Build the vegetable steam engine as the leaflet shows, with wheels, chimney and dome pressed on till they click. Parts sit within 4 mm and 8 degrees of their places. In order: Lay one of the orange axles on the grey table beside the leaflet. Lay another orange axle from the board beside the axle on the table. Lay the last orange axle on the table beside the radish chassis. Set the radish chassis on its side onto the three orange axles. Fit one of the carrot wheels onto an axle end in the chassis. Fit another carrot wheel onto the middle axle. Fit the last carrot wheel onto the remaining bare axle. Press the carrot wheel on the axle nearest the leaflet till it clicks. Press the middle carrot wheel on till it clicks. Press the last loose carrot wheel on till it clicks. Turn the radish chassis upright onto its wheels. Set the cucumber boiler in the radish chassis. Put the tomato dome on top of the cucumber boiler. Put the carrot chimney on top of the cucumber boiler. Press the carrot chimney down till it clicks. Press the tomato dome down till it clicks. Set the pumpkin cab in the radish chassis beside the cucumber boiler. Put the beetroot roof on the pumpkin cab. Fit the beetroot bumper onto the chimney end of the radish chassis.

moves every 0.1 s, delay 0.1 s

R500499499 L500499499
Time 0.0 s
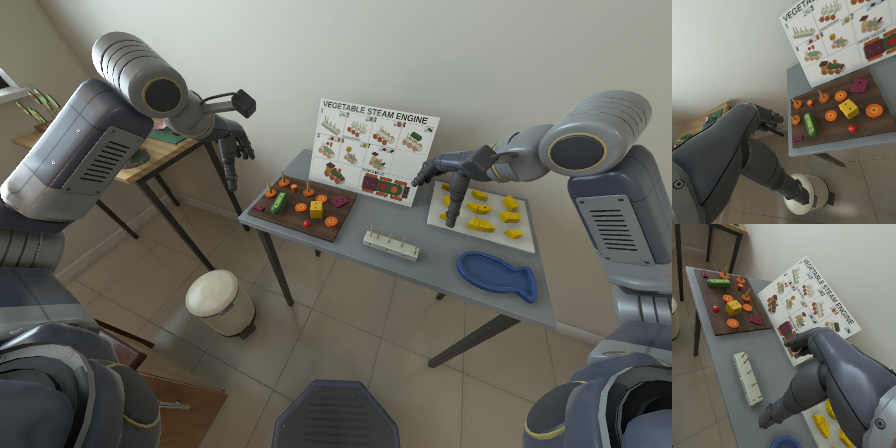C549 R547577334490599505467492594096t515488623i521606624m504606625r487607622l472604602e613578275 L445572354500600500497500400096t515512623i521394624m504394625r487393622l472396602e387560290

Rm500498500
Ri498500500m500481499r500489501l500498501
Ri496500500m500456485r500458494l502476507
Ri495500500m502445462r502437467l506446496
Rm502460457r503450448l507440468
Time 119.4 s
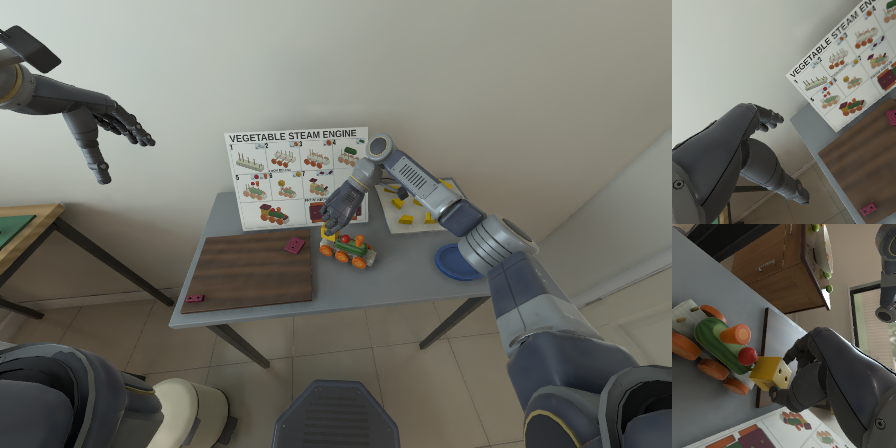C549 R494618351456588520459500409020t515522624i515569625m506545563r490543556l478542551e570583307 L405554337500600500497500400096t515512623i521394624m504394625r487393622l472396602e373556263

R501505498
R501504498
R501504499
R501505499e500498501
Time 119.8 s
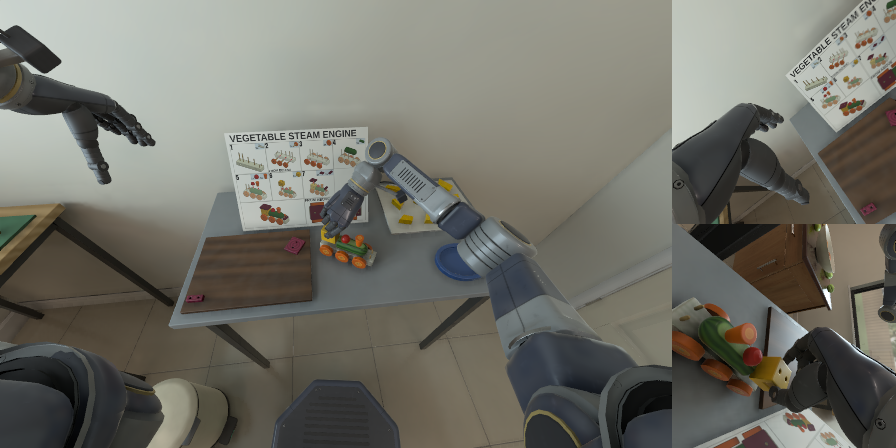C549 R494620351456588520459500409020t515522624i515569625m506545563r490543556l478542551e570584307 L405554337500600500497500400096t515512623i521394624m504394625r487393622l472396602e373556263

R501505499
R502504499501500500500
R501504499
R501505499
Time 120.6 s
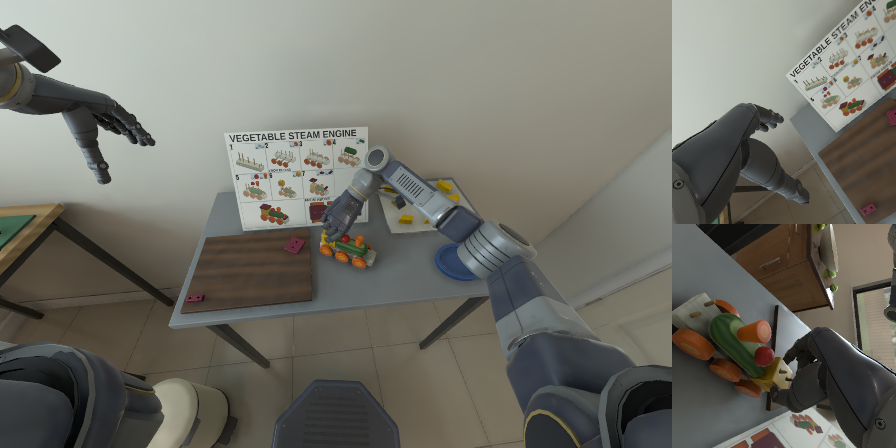C549 R494625351456587520459501409020t514522624i515570625m506545563r490543556l478542551e570585307 L405554337500600500497500400096t515512623i521394624m504394625r487393622l472396602e373556263

hold
Rt501513497i502487497
R501500499500500499500t500503500i500497500
Rt500499500i500501500
R501499499499500499500t500498500i500502500
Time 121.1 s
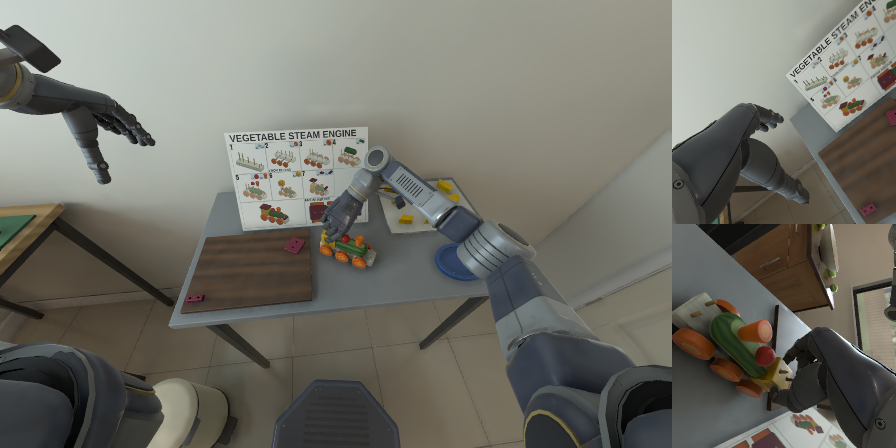C549 R494625351456588520460501409021t513521625i514570625m506545563r490543556l478542551e570585307 L405554337500600500497500400096t515512623i521394624m504394625r487393622l472396602e373556263

Rt500497500i500503500
R500497499500500499500t500495500i500505500m500500501r500500501l500500501
R500488498500502499500t501490500i500511500m500499505r500498504l501498503
R498479498499507498500m500500506r500499503l501497504
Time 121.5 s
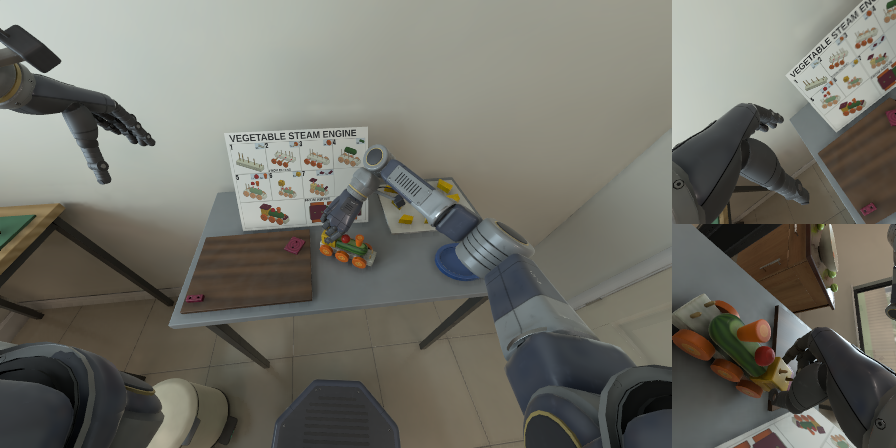C549 R494624351458589519459501409028t513517625i514575625m506545564r490543556l478542552e570584307 L405554337500600500497500400096t515512623i521394624m504394625r487393622l472396602e373556263

R495477498498516496500m500500506r500498506l501497504
R491479498496523494500t501498500m500500506l500499505
R486484498495527494500m500499505r500500504l500501503e506491501
R482488498494528494500r500500502l500501503
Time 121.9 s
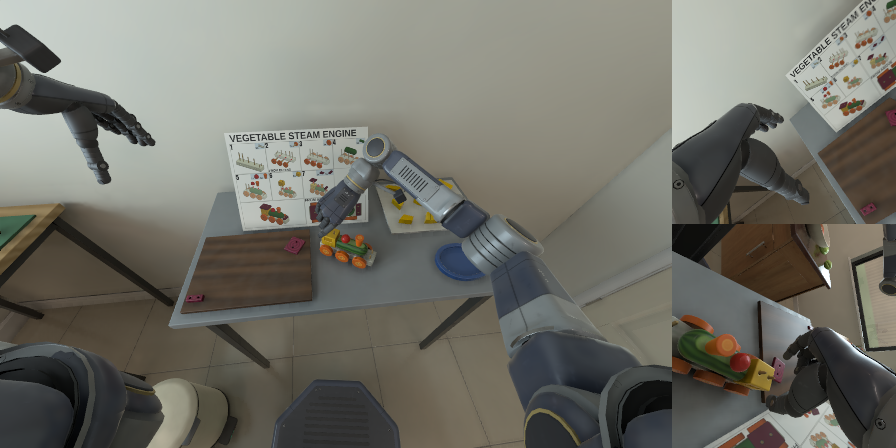C549 R491615351470592525437500423039t515510624i514583625m506544572r490540563l479538558e572580308 L405554337500600500497500400096t515512623i521394624m504394625r487393622l472396602e373556263

R480492498494527495500r500500502
R478496498494527496500r500500502
R477499499493528496500
R476502499492528497500r500500501e489493505
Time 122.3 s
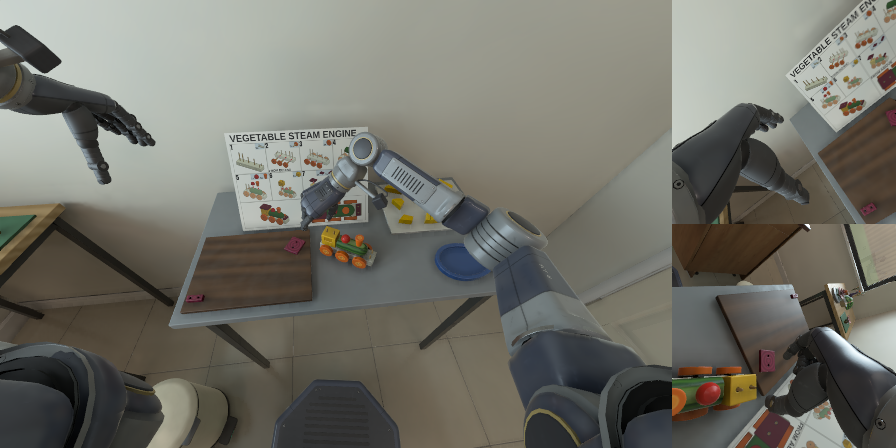C549 R481613350491597523408501460039t515509625i514583625m506543574r490541566l479539560e570578309 L405554337500600500497500400096t515512623i521394624m504394625r487393622l472396602e373556263

R477506499492528498500e489494504
R478509499492527499500e488497503
R480512499492527500500e489500502
R483514499492528501500e490502502
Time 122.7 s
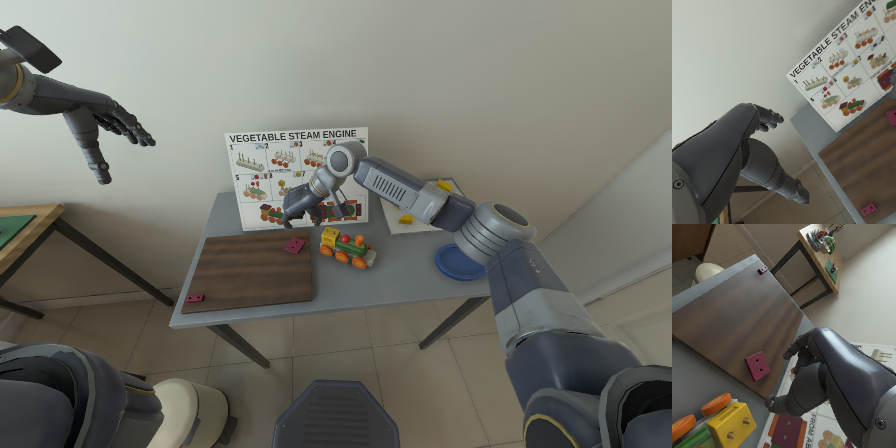C549 R472616350500599514400501495039t515509625i514583625m506543574r490540566l479539560e565576311 L405555337500600500497500400096t515512623i521394624m504394625r487393622l472396602e373556263

R486517499492528502500e492503501
R490519500493526502500
R494519500495519502500
R498516499497512502500
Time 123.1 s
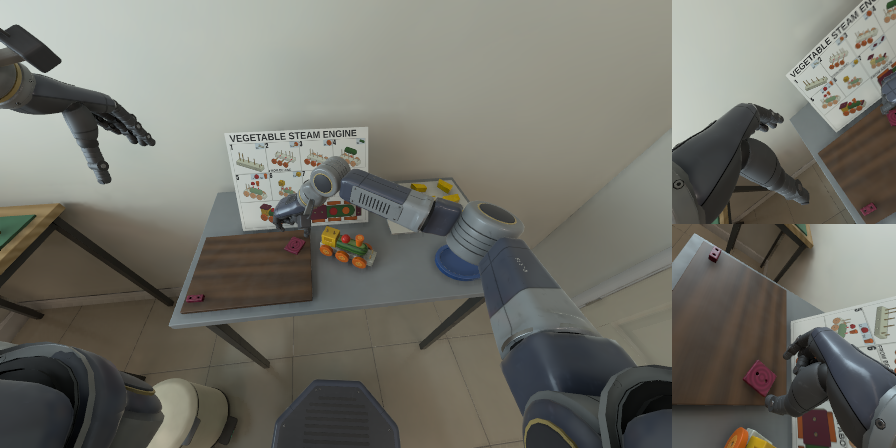C549 R467624350501600502406500534039t515509625i514583625m506543574r490540566l479539560e562578311 L405554337500600500497500400096t515512623i521394624m504394625r487393622l472396602e373556263

R501509499
hold
R501499499500500500500
hold
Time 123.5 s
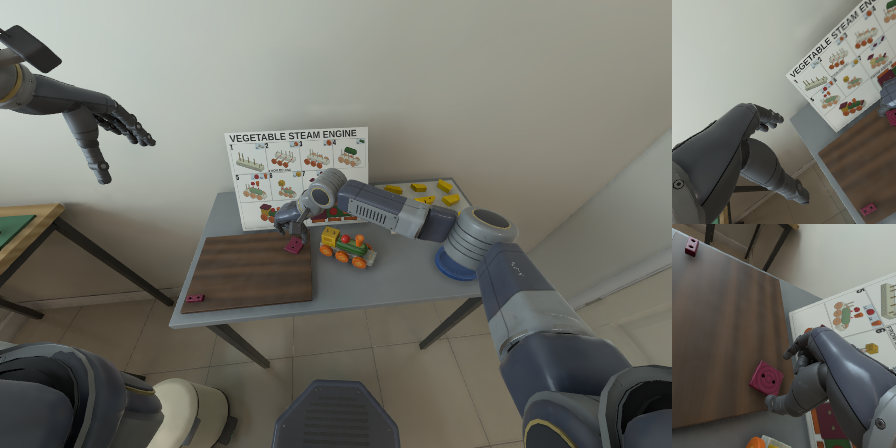C549 R466628350500600500409500541039t515509625i514583625m506543574r490540566l479539560e562580310 L405554337500600500497500400096t515512623i521394624m504394625r487393622l472396602e373556263

R500501499t500503500i501498500
R501510499t500504500i501495500
R501519498t500502500i500498500
R501520498500501500500t500505500i500494500
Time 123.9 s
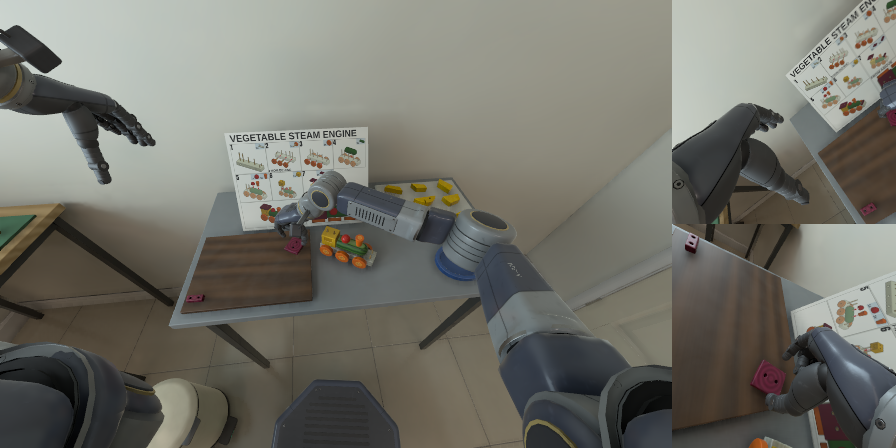C549 R466632350500600500409500541034t515512625i515580625m506543574r490540566l479539560e562582310 L405554337500600500497500400096t515512623i521394624m504394625r487393622l472396602e373556263

R501517499t500501500i500501500
R501510499
Rt500498500
hold
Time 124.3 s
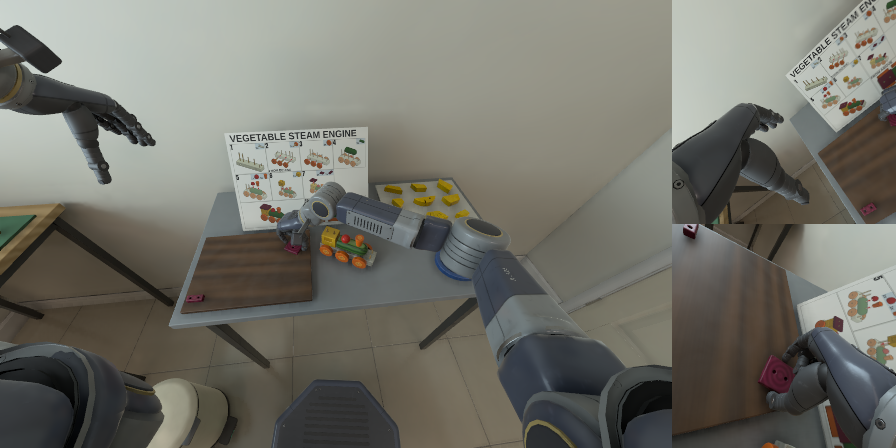C549 R466637350500600500409500542033t515513625i515579625m506543574r490540566l479539560e561585309 L405554337500600500497500400096t515512623i521394624m504394625r487393622l472396602e373556263

hold
R501500499t500505500i500496501
Ri500495500
Rt500505500
Rt500505500i500494500
Rt500501500i500499500
Rt500507499i501492499m500500499r500500499l500500499
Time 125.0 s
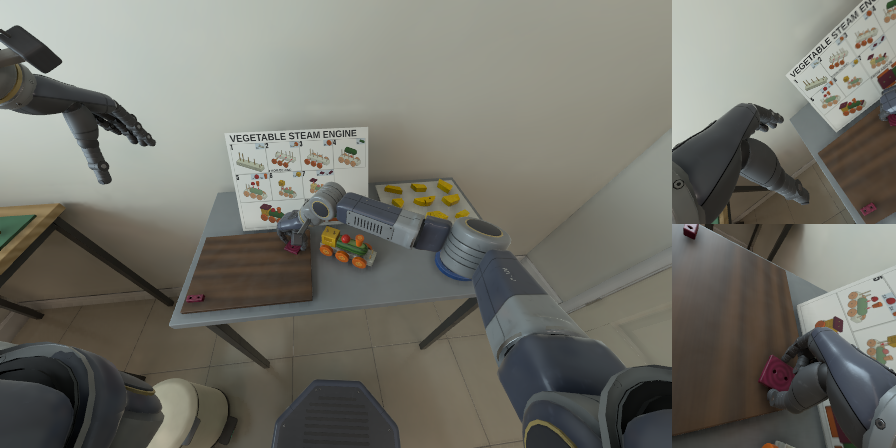C549 R466637350500600500409500541027t515518625i515576625m506543574r490540566l478539560e561585309 L405554337500600500497500400096t515512623i521394624m504394625r487393622l472396602e373556263

Rt501515497i502484497m500500497r500500497l501500497
Rt501520495i502479495
Rm500500497r500500497l501500497
Rt501519496i502478495m500500497r500500497l501500498
Rm500500497r500500497l500500498
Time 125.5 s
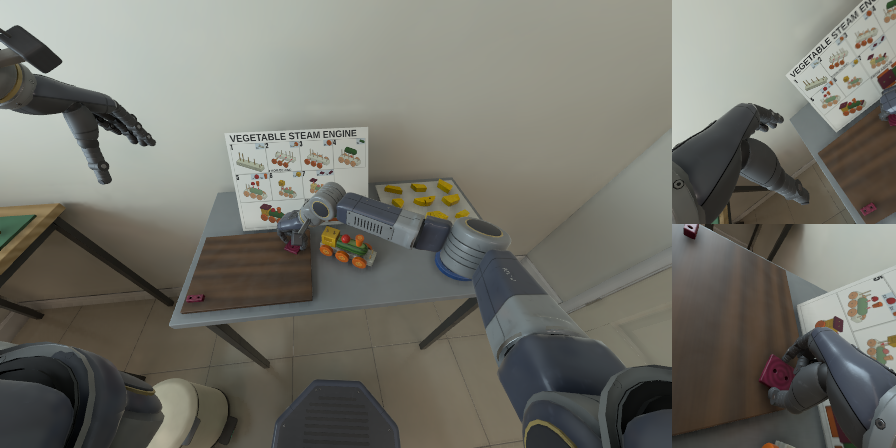C549 R466637350500600500409500541024t515520624i514575625m506544570r490540562l479539556e562585309 L405554337500600500497500400096t515512623i521394624m504394625r487393622l472396602e373556263

Rm500500497r500500497l500500498
Rt501520496m500500497r500500497l500500498
R501495499500501500500e500494502
R502485499500503500500m500500497r500501498l500501498
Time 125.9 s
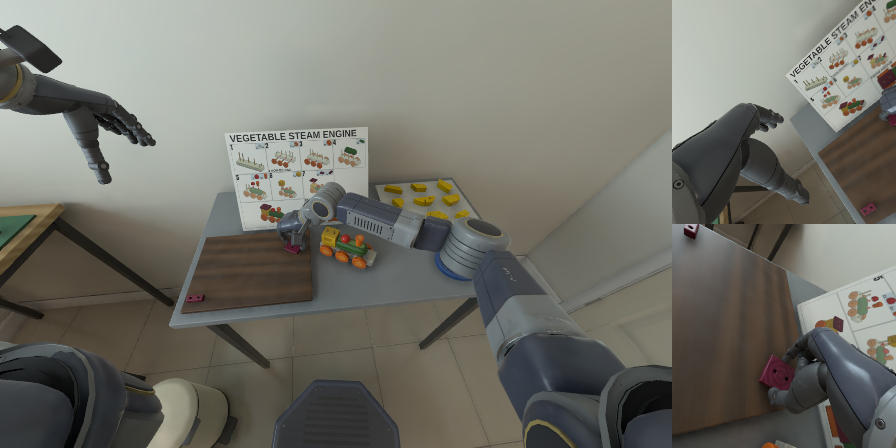C549 R466636350500600500409500542025t515519624i514574625m506544566r491540559l479539553e562584309 L405554337500600500497500400096t515512623i521394624m504394625r487393622l472396602e373556263

R504474500500510500500
R507468500500519500500
R510467499501524500500m500501499r499501499l500501499
R514471499501526500500e505481504
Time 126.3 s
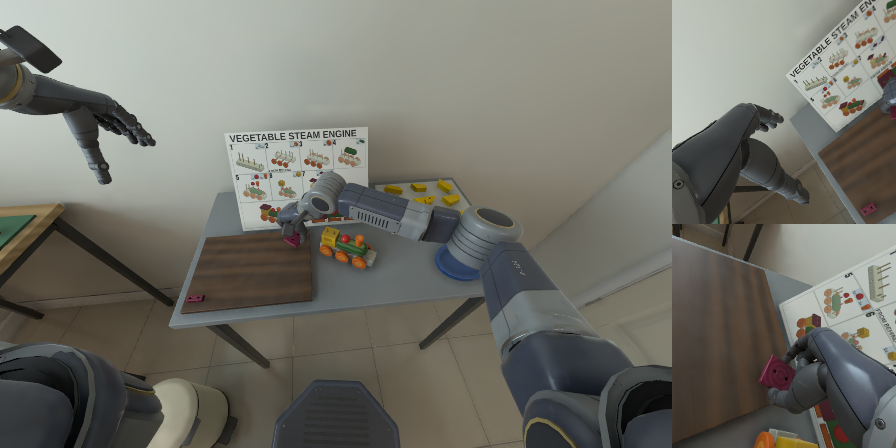C549 R469624350500600500422500563025t515519624i514574625m506544564r490541557l479541552e564577311 L405554337500600500497500400096t515512623i521394624m504394625r487393622l472396602e373556263

R518475500500527500500e505483503
R520479500500527500500m500501499r500501499l500501499e503487502
R521482499500527500500e504489501
R523485500500527500500e502491501
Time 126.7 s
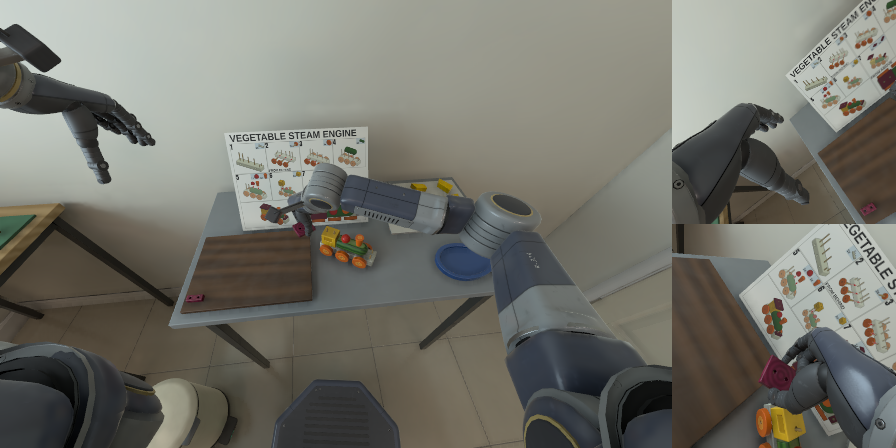C549 R477615350500600500454500589025t515519624i514574625m506545563r490542556l478542551e567571311 L405554337500600500497500400096t515512623i521394624m504394625r487393622l472396602e373556263

R523489500500527500500e500493501
R522492499500527500500e499495501
R521496499499527500500e494495502
R519499500499526500500
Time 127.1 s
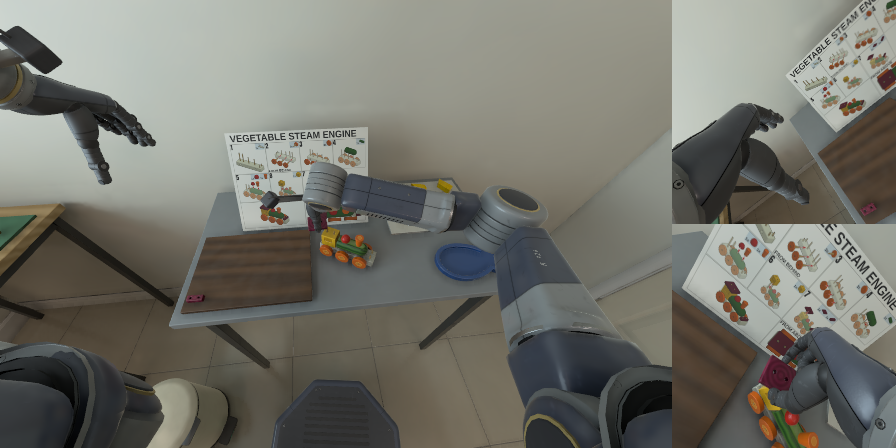C549 R487611351500600500493500600026t515519624i514574625m506545562r490542556l478542551e567568312 L405554337500600500497500400096t515512623i521394624m504394625r487393622l472396602e373556263

R517501500500526500500
R514503499500527500500
R510507499500523499500
R506510499500516499500
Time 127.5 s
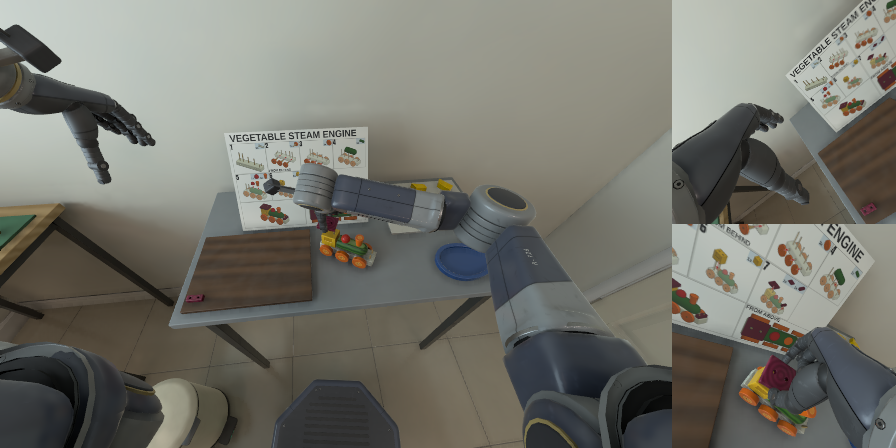C549 R493613351500600500531500595026t515519624i514574625m506545562r490542556l478542551e562570313 L405554337500600500497500400096t515512623i521394624m504394625r487393622l472396602e373556263

R503508499500509500500e492501501
R502504499500504500500
Rt500521495r500501500
hold
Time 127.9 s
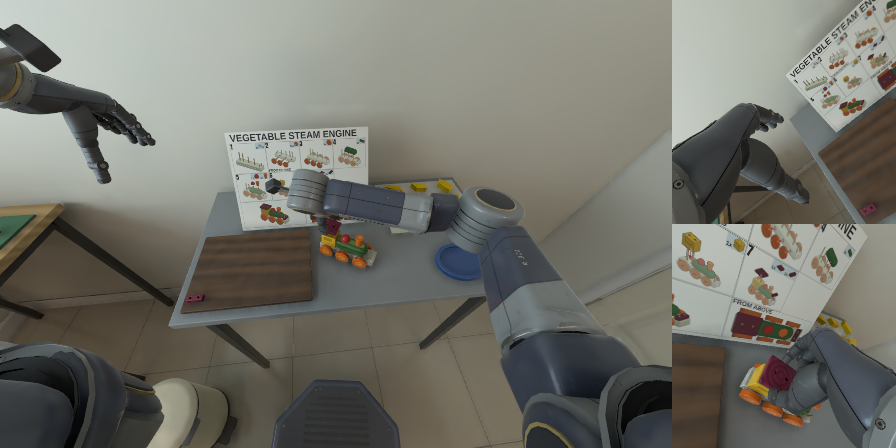C549 R493615351500600500539500592026t515519624i514574625m506545562r490543556l478542551e560570313 L405554337500600500497500400096t515512623i521394624m504394625r487393622l472396602e373556263

hold
R501500499
R501503498
R501505498
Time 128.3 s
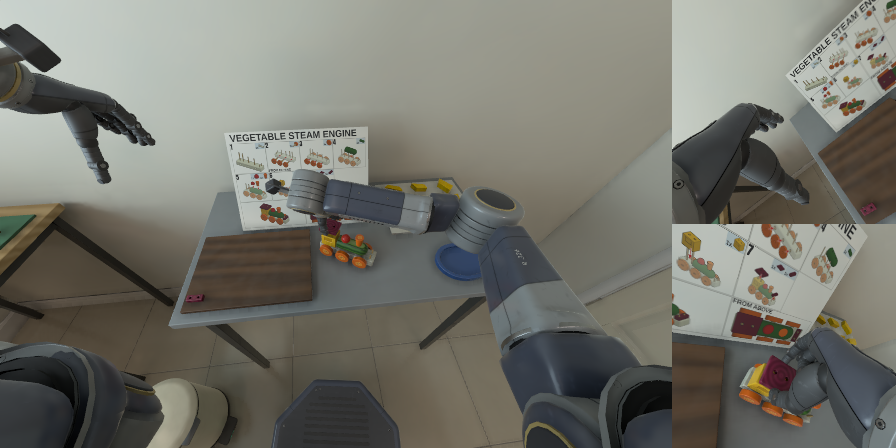C549 R493616351500600500539500592025t514519624i514574625m506545562r490543556l478542551e560570313 L405554337500600500497500400096t515512623i521394624m504394625r487393622l472396602e373556263

R500505498
R501505498
R501505499
R501505499
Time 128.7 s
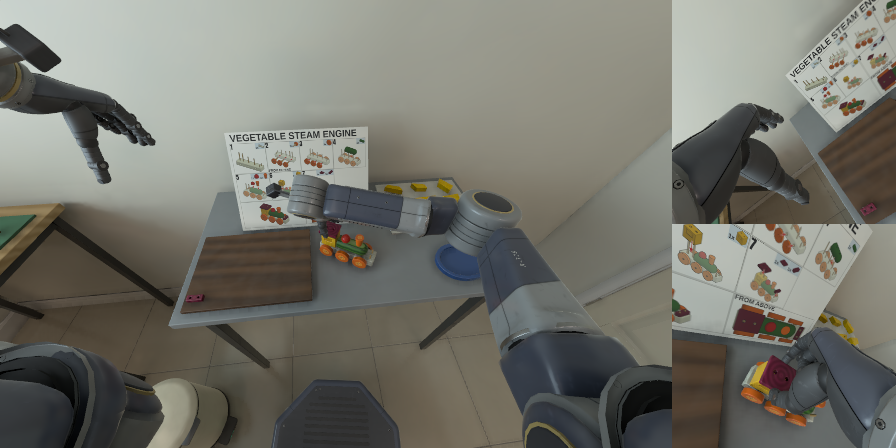C549 R493618351500600500539500592025t514519624i514574625m506545562r490543556l478542551e560572313 L405554337500600500497500400096t515512623i521394624m504394625r487393622l472396602e373556263

R501507499
R501509499
R501499500500500500500
hold
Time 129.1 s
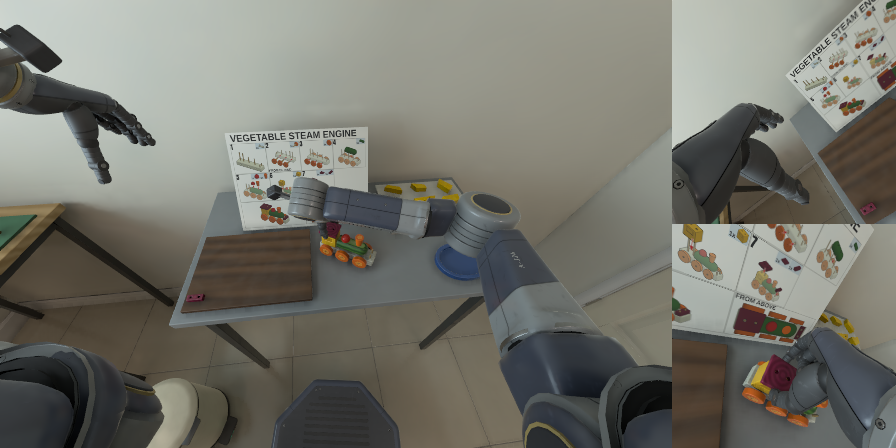C549 R493618351500600500539500592025t513519624i514574625m506545562r490543556l478542551e560572313 L405554337500600500497500400096t515512623i521394624m504394625r487393622l472396602e373556263

hold
hold
hold
R501499498
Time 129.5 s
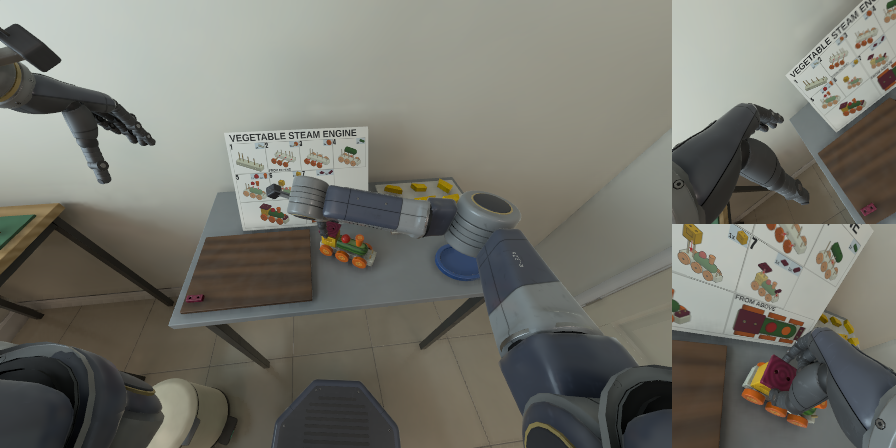C549 R493618351500600500539500592025t513519624i514574625m506545562r490543556l478542551e560572312 L405554337500600500497500400096t515512623i521394624m504394625r487393622l472396602e373556263

R501498498
R502495499
R502492499
R501492498
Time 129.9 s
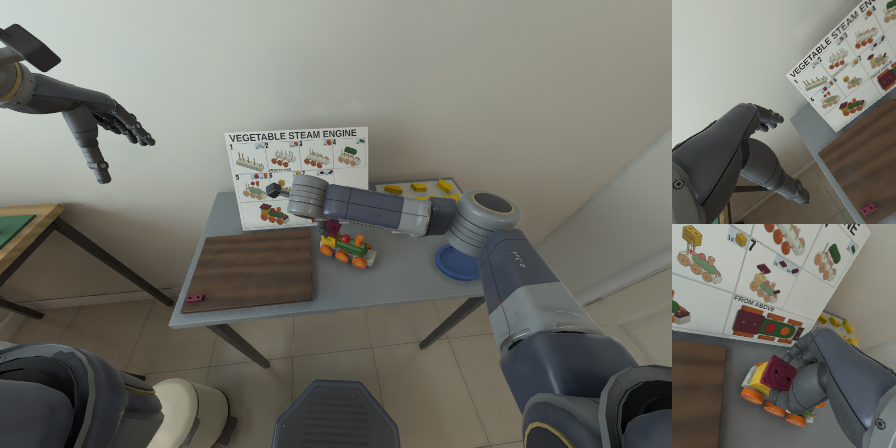C549 R493617351500600500539500592025t513519624i514574625m506545562r490543556l478542551e560571312 L405554337500600500497500400096t515512623i521394624m504394625r487393622l472396602e373556263

R501493498499500500500
hold
hold
Rt503520496
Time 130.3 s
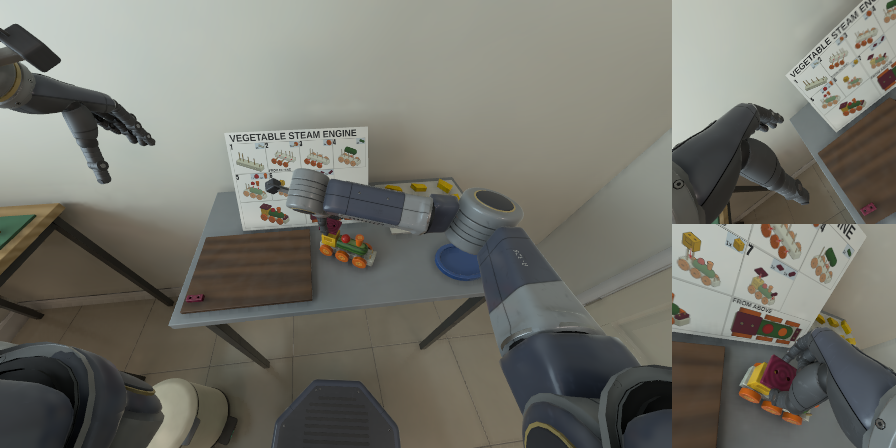C549 R493615350500600499539501592025t514519624i514574625m506545562r490543556l478542551e560571313 L405554337500600500497500400096t515512623i521394624m504394625r487393622l472396602e373556263

R501501499
R500503499
R500505499500501499500
R500505499
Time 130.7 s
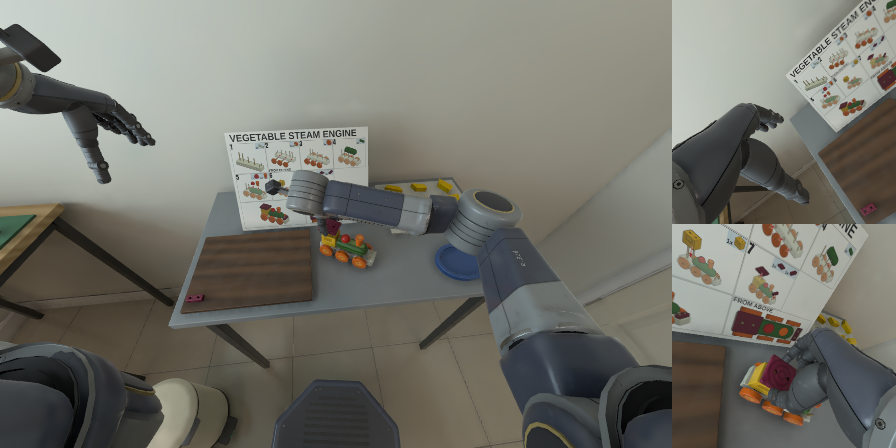C549 R493617351501600499540500592026t515519624i514574625m506545562r490543556l478542551e559571313 L405554337500600500497500400096t515512623i521394624m504394625r487393622l472396602e373556263

R500505500
R500505500500501500500
R500505499
R501505499
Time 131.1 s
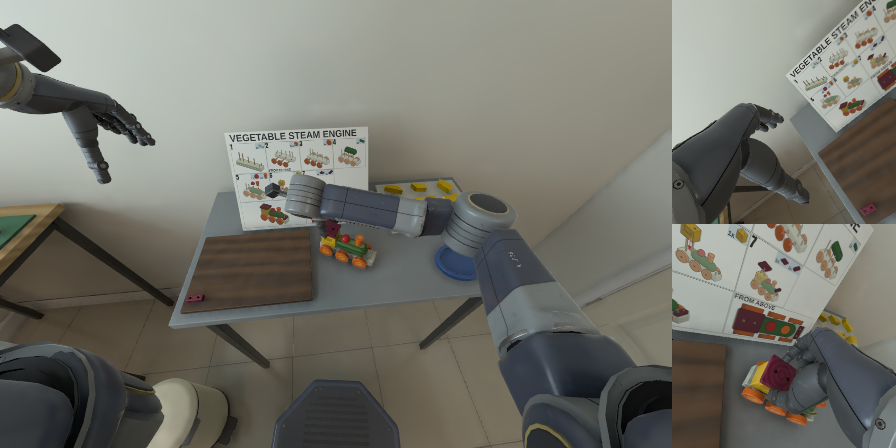C549 R493619351501600499541500591026t515519624i514574625m506545562r490543556l478542551e558573312 L405554337500600500497500400096t515512623i521394624m504394625r487393622l472396602e373556263

R501505499
R501499499
R501499499
hold
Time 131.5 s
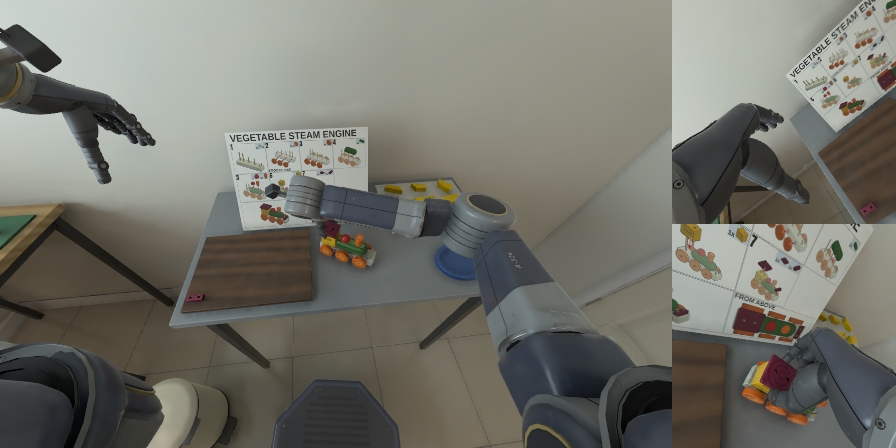C549 R493619351501600499541500591026t515519624i514574625m506545562r490543556l478542551e558573313 L405554337500600500497500400096t515512623i521394624m504394625r487393622l472396602e373556263

hold
hold
Rt501521496i504480496
hold
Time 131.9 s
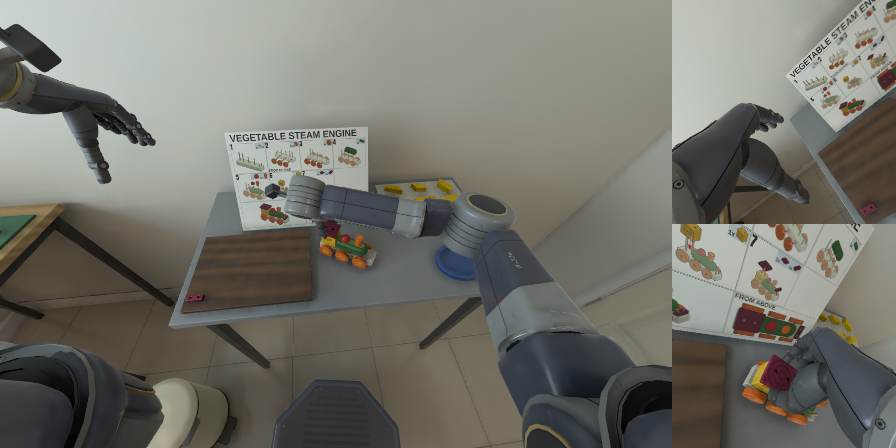C549 R493619351501600499541500591026t515519624i514574625m506545562r490543556l478542551e558573313 L405554337500600500497500400096t515512623i521394624m504394625r487393622l472396602e373556263

R501495499
R501489499
R501490499
R501495498
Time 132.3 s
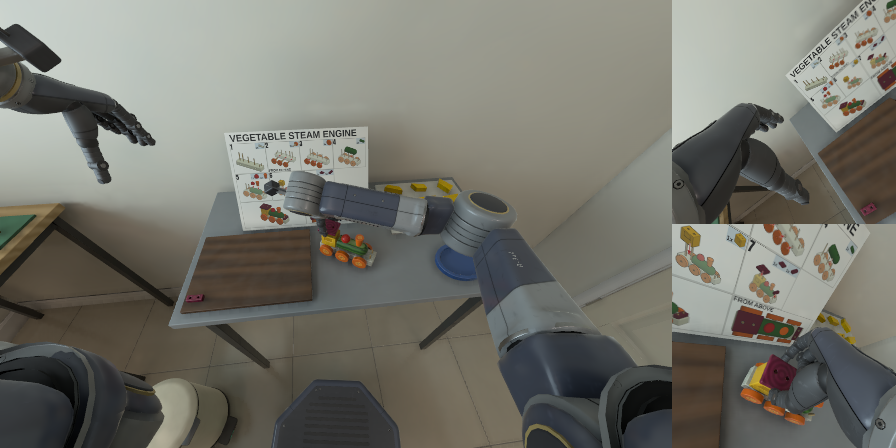C549 R493616351501600499541500591025t514519624i516574625m506545562r490543556l478542551e558572313 L405554337500600500497500400096t515512623i521394624m504394625r487393622l472396602e373556263

hold
hold
R501500499499500500500
R501502499
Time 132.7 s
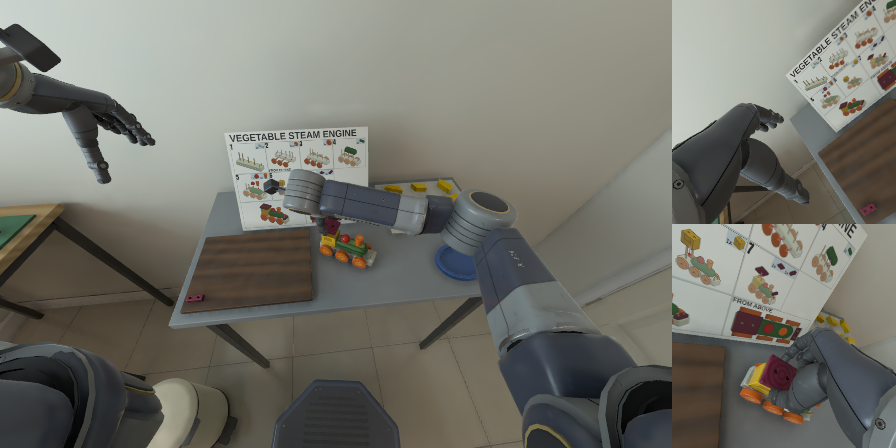C549 R493616351501600498541501591025t514519624i516574625m506545562r490543556l478542551e558572313 L405554337500600500497500400096t515512623i521394624m504394625r487393622l472396602e373556263

R501504499500501500500
R501505500t503520495
R501505500500501500500
R502504499500501500500
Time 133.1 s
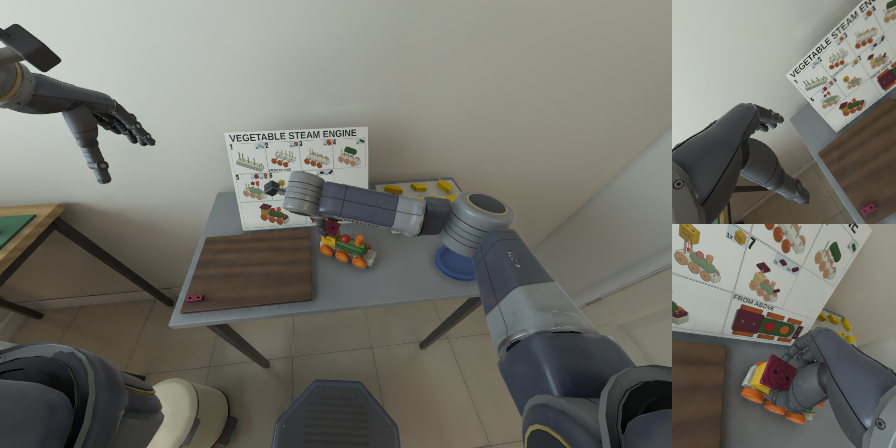C549 R493618351501600498542501591025t515519624i516575625m506545562r490543556l478542551e558573312 L405554337500600500497500400096t515512623i521394624m504394625r487393622l472396602e373556263

R502504499
R501505499
R501506499
R501499499
